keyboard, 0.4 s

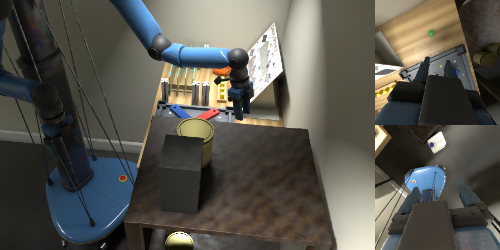R -403 905 831, 12 99 -8, -55 0 -84, 94. L 229 859 977, 19 97 -16, -65 0 -76, 39. Base. Camera 1043, 2 69 73, 100 -2 0

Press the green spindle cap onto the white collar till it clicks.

L> d75 r11 s24 k3 q4 l4
